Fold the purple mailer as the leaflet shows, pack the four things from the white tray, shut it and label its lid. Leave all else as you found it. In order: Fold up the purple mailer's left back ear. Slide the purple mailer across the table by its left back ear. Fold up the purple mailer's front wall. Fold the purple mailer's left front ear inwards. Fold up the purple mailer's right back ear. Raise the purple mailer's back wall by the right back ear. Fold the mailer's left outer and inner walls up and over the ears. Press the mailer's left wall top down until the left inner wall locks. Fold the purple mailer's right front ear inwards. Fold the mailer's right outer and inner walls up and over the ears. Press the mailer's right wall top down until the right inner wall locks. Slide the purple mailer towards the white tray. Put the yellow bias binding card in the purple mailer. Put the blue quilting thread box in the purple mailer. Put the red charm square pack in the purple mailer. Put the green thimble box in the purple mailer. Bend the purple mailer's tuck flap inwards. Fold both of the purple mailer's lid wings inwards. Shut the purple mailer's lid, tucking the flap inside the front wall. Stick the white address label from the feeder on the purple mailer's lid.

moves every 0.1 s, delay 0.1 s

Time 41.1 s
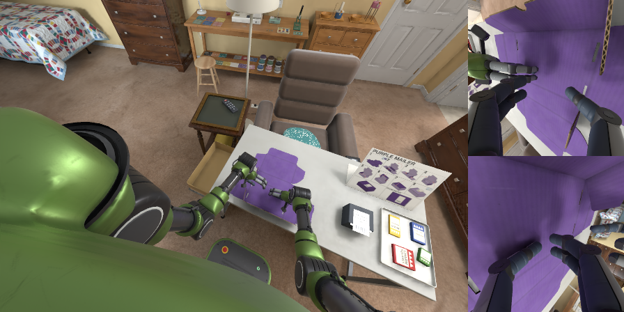C557 R559741340443571542430432520012t500485646i512514647m488514647e562654244 L537727348557580479430560538060t500540646i512462647m488462646e469655285

R499483495 L491487504t500488500
R499475496t500479503 L493489501501500500500t500488500i500512500m500512500
R499469497t500487501 L500500493505499502500t500488500i500512500m500512500
R499466498t500497500 L506511486508499503500t500493498i500505499m500505499
R499474499t500518497 L507513486t500497500i500502500m500502500
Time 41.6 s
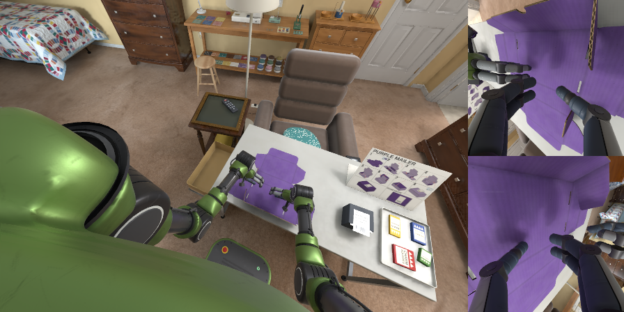C557 R558733338443571541430432520036t500461650i512514647m488514647e561655239 L534724348556581481429559539028t500523646i512478647m488478647e467655282

Rt500522496 L505508491505500501500t500495498i500503499m500503499
Rt500519496 Lt500488496i500510498m500509498
R500498500 L501501499501500500500t500498500i500501500m500501500
Lt500493498i500506499m500506499
Lt500505502i500497501m500498501
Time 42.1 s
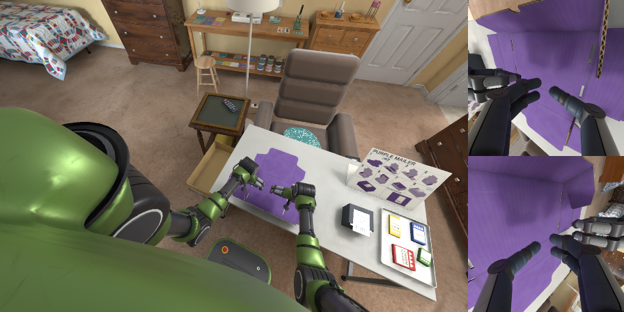C557 R558728338443571541430432520013t500484646i512514647m488514647e560655237 L536727346555582486428555542014t500515643i512484645m488483645e466655279

Lt500504502i500498501m500499501
hold
L499499498
hold
hold
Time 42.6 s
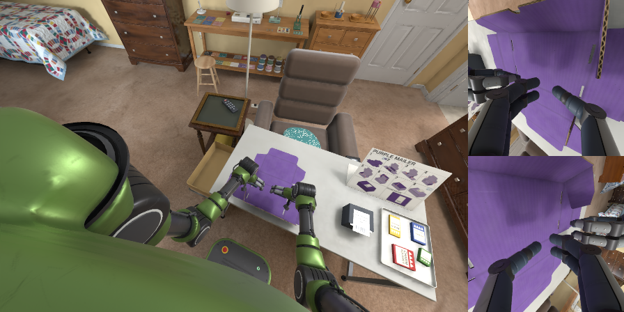C557 R558728338443571541430432520013t500484646i512514647m488514647e560655237 L536727346555582486428555542019t500518646i512482646m488483646e466655279

hold
R523498489492499497500t500497500i500504500m500504500 L510503495504500499500
R546496481484499493500t500488500i500512500m500512500 L521507491507500498500
R566490483480499491500t500480500i500520500m500520500 L528513487507500498500
R573486491482500491500t500480500i500521500m500520500 L530518485
R575480506486501491500 L527524486501500499500
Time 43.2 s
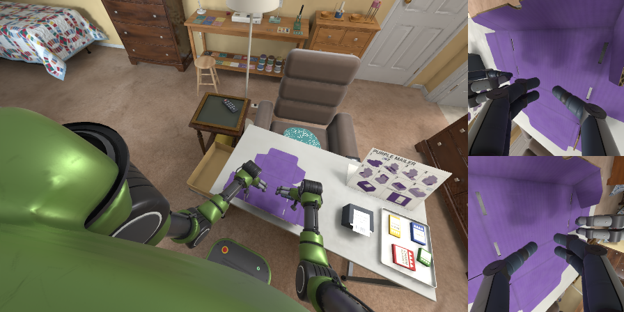C557 R567727335446577534427437526026t500478646i512520647m488520647e563654241 L540728344556582489429554544019t500519646i512482646m488483646e466656278

R572482517490502493500 L523527487499500501500
R561502524494502495500 L515527491
R548524524497502497500i500501500m500502500 L508525494
R529527517 L503520498
R515517508 L500516498
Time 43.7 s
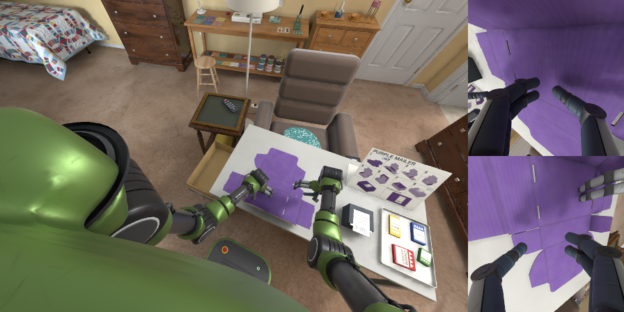C557 R596726340454586521422449537060t500461646i512538647m488537647e574647258 L549739339555583490428553545019t500519646i512482646m488483646e471655281

R505506502 L499510499
Lt500504501
Lt500507502
L499505498499500500500t500508503
Lt500510503
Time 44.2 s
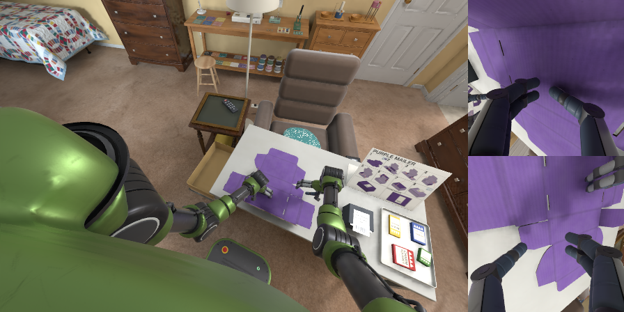C557 R600730343455586521422450537060t500461646i512538647m488538647e577644264 L550742340556583491428553545014t500513643i512482646m488483646e473654283

Lt500512504
R500505499500500499500 Lt500513504
R501515498 Lt500514505
R502522498499499498500 Lt500515505
R501523499499499497500 Lt500516505
